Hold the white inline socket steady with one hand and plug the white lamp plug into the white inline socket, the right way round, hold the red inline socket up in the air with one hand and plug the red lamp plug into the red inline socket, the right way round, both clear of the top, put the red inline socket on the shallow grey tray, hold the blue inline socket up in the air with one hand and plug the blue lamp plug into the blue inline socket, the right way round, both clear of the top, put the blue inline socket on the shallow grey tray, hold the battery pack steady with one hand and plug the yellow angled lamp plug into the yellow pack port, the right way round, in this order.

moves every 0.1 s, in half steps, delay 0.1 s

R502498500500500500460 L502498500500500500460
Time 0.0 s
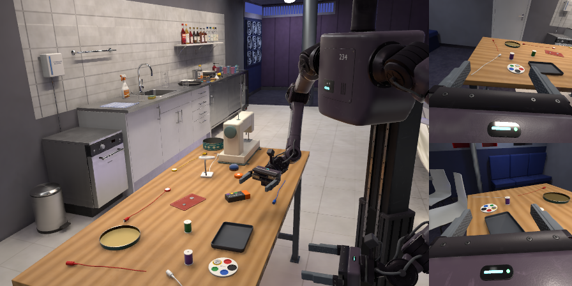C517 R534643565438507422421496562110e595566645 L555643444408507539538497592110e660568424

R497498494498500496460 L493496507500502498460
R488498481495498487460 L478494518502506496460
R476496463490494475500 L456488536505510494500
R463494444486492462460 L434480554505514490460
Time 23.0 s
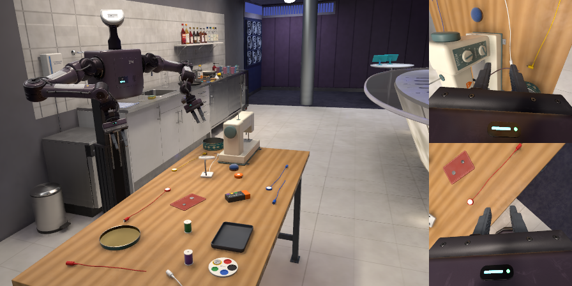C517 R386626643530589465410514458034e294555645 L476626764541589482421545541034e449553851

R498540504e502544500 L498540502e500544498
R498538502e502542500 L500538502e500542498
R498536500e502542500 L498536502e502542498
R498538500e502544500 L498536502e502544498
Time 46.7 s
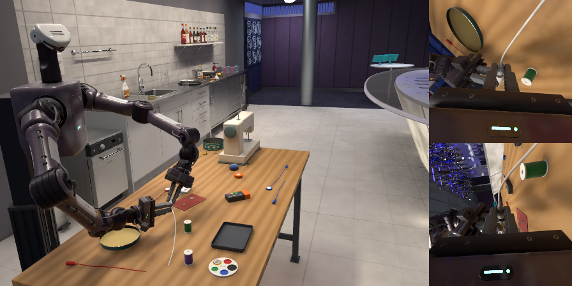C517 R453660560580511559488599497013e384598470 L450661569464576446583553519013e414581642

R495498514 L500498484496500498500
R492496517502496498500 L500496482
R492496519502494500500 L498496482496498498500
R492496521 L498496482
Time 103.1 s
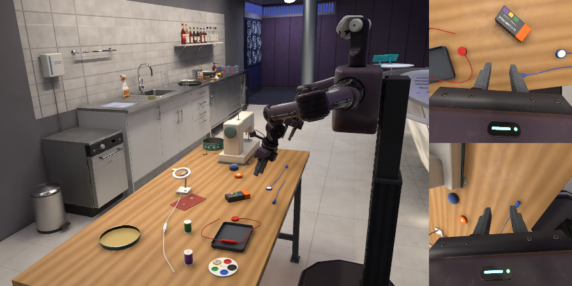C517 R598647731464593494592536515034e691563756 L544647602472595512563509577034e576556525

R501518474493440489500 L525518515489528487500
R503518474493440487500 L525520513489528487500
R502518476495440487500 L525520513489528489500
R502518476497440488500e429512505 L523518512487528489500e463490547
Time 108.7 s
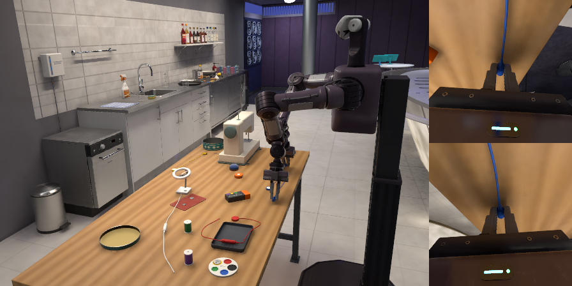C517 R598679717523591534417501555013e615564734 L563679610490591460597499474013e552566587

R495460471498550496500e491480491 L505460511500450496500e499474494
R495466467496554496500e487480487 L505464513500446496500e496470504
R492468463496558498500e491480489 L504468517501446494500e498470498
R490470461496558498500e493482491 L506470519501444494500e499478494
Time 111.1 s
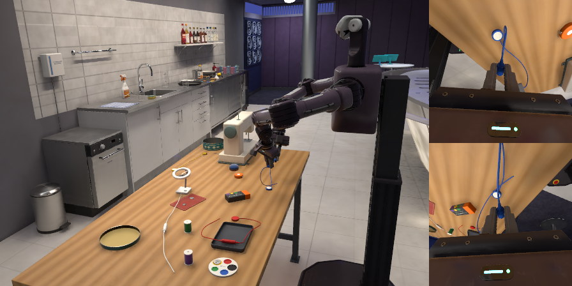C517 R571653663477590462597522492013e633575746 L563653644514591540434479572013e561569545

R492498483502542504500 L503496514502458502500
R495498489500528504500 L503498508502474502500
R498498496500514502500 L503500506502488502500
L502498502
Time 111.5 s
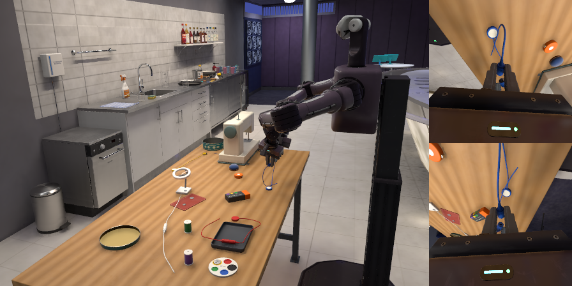C517 R569653660467589469592524470013e631578744 L563653647503590544420476555013e562570544

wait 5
R504500500
hold
hold
R502498500
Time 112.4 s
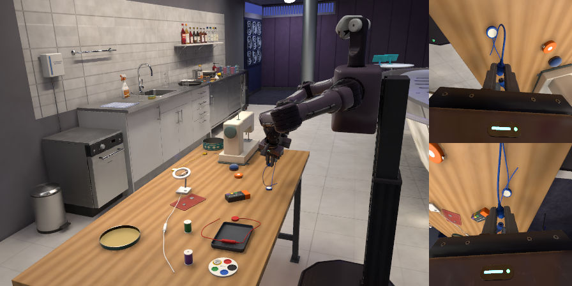C517 R570653660467589469592524470013e631578744 L563652647503590544420476555013e562570544

hold
R502498500502498504500 L504500500498496498500
R500498500505496515500 L504500500495490491500
R498498498507494529500 L504500500493484485500
R498498498508490541500e536510520 L506498501490478479500
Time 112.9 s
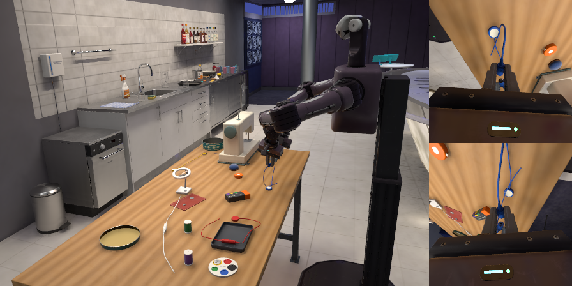C517 R569653660458586471590535473013e634579746 L564653647506591541415483549013e561570546

R500498498509488547500 L508498499488474475500
R498496498509488549500 L508498501490474475500
R498496498507488549500e561536514 L508500501492474475500
R498496500507488549500e562548506 L508500501492476475500
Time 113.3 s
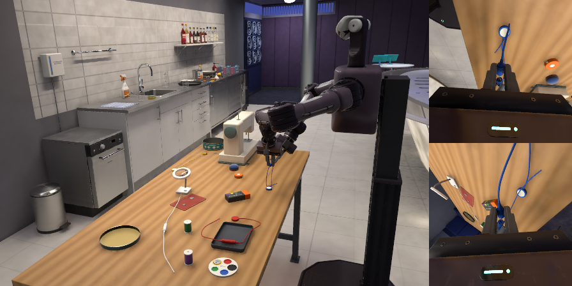C517 R568652659433568471573566485013e645584750 L565653647516592536405504531013e559571550

R498498500507490549500e549552495 L508500501494476475500
R496498500505490551500 L506500501497476474500
R498496500505490549500 L506500499499476474500
R500496500504492539500 L504500498498480480500
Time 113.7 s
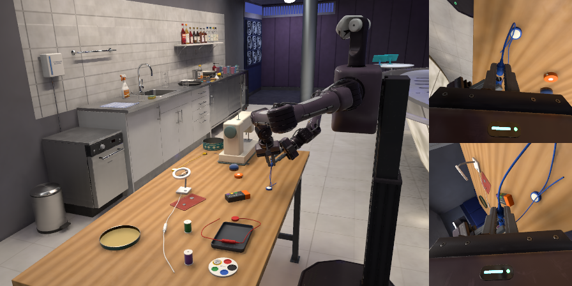C517 R567652659415542468546589494013e652594748 L566653647528589537404524513013e559573550

R502498498503496526500 L504500500499488488500
L504498500501496494500
hold
hold
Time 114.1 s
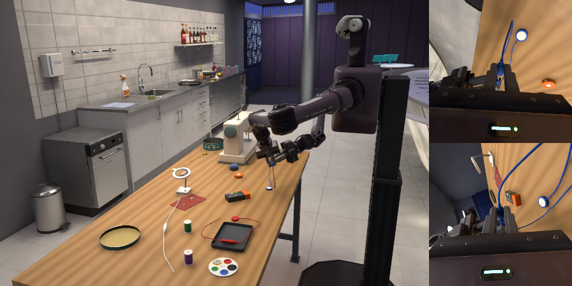C517 R567652659411533467536593496013e653597746 L566653647531587539405530508013e560574550

hold
hold
R500498498
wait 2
R501502492498498502500
R499504486
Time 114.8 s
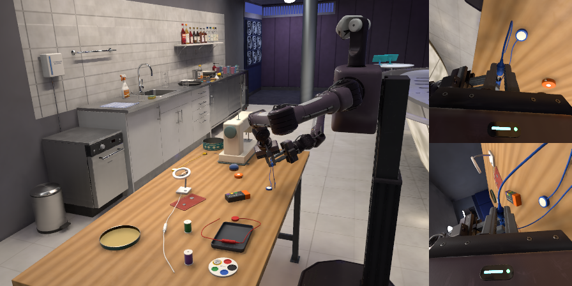C517 R567652659411532467536593496013e652597746 L566653647531587539405530508013e560574550

R499502488498500500500
R501500492
R501500492
R501498490 L502500502
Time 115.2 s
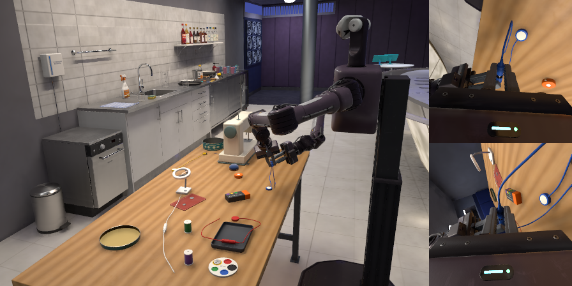C517 R566653656412532466536593495013e651599744 L566653647531587539405530508013e560574550

R501498486500498500500 L503498506
R502498482 L503498508502498500500
R502498480498496502500 L505498513504498500500
R502496476 L505498515
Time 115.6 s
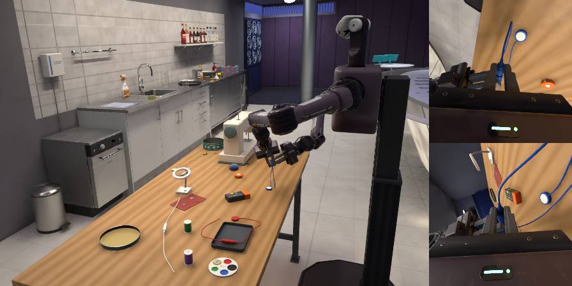C517 R566653655411532467536593495013e651600743 L566653647530587538405530506013e560574550

R503496474 L506496517506500501500
R502494476 L506496519
R502496480498494500500
R502494482
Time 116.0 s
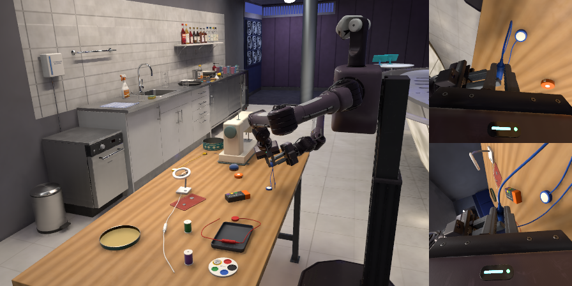C517 R566653654411532467535593495013e650601743 L566653647530587538405530507013e560574550

R503494486 L505494511504500500500
R503494492498498502500 L506494505
R504496496 L504496500502502500500
R504498500 L502498496
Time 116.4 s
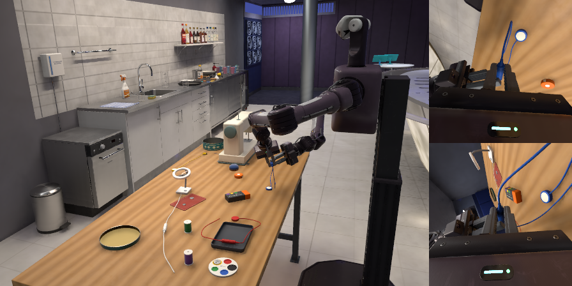C517 R566653654411532466535594495013e650601743 L566653647530587538405530507013e560574550

R502498500 L502498500
R502498498 L502500502
R502498496
R502498496
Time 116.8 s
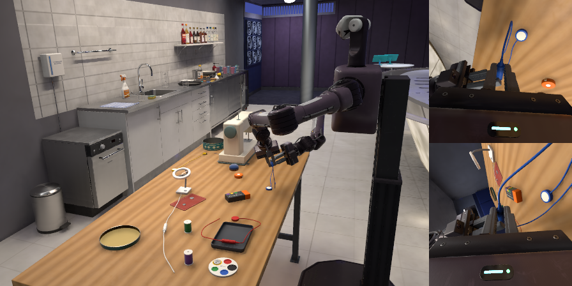C517 R566653654411531466535594495013e650601743 L566653647531587538405530507013e560574550

L502498502
hold
R502498496500498500517
hold
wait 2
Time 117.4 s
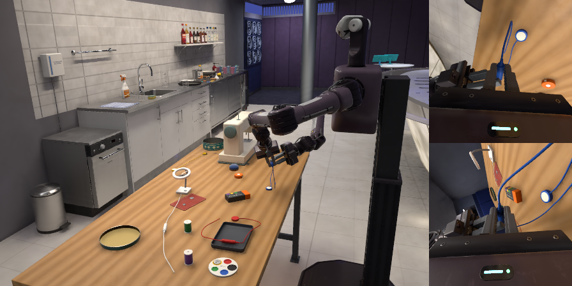C517 R566653654411532466535593495014e650600743 L566653647531587538405530507013e560574550

hold
hold
R504498502
R514494505e501492508 L502498496
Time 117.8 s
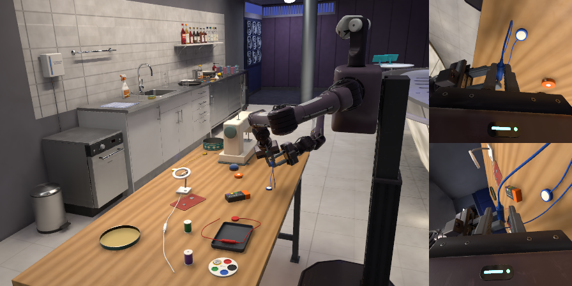C517 R566653654412531465535593495030e650600743 L566653647531587539405530508013e560574550

R527488511498502498500e511486513 L501496490500498500500e501492494
R540484520499504494500 L499492474500494502500e511486473
R548480527499504490500 L497488451502492504500e523484452
R541482530498508482500 L493482429502488504500
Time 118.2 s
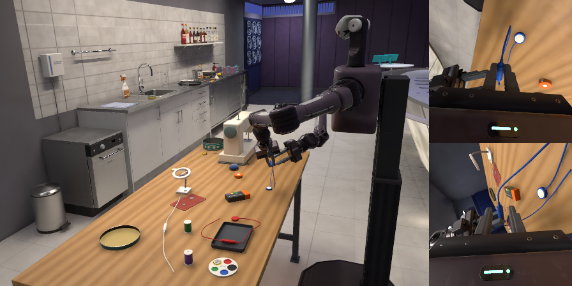C517 R574649658413535467540592494030e656596747 L565652641528587540404529504013e563571543

R529488531498510476500 L489476410499486506500
R519492528498510476500 L486476402499486506500
R513496527496510478500 L486478402499484506500
R507498527496508481500 L484476400499484506500
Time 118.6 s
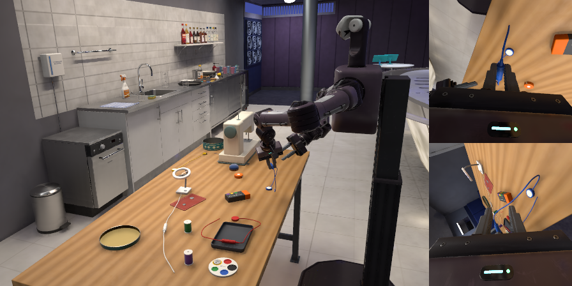C517 R579648664418550473555583488030e662588752 L562647620519588543403524492013e577566524

R505498527496508483500 L482474400499484506500
R508498525496508483500 L480474401499484506500
R506498525496506483500 L476472401497486506500
R503500526498506484500 L470472402497486506500
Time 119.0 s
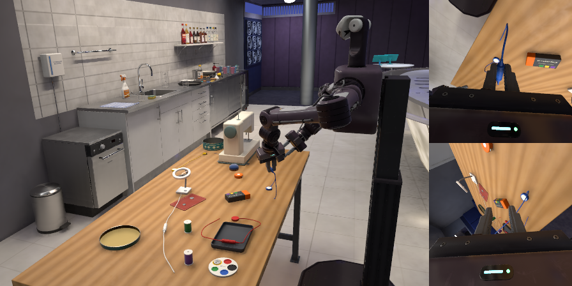C517 R580647670423559475564575482030e666582755 L557641598509589544404519481013e597559512

R503502528496506481500 L467472404499484506500
R503500528496506481500 L463470404499484506500e560490482
R503500528496508483500 L461470404497484506500e547496489
R503500528496508483500 L459472407497484506500e535496493
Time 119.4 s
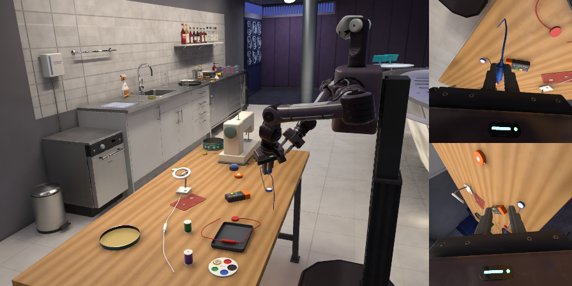C517 R580647676431568477572565476030e667577757 L548634576500590544406515469013e611556507

R501502530496506483500 L455474409497484506500e522496496
R501502530494506483500 L453480411497484506500
R501502530494508483500 L450488415497484506500
R503502530496508483500 L447508422495484506500
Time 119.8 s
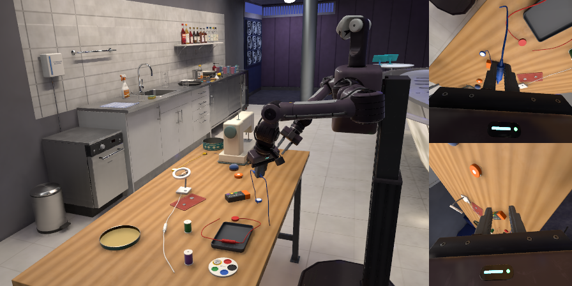C517 R580648683439576478578554469030e668573758 L537630556491590542410511457013e614555507

R501500530494508483500 L444526432495484506500
R501502530494508481500 L447548448495482506500
R501502530494508481500e488482503 L451568465495482508500
R503500530492508483500 L458582480495482508500
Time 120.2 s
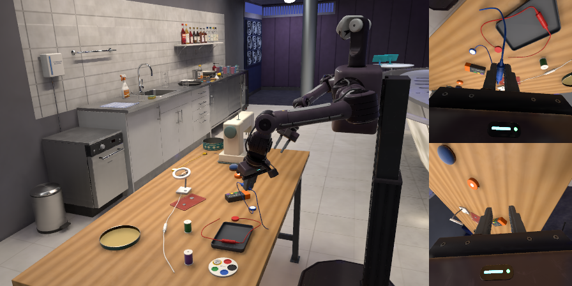C517 R580648689448582477582541462030e667569758 L524641544482591538416506446013e608555508

R503500530492508483500 L465588492495482508500
R503500528492508481500 L474594501495484506500
R503500528492508483500 L480596504497488506500
R501500528491506485500 L485596505498492504500
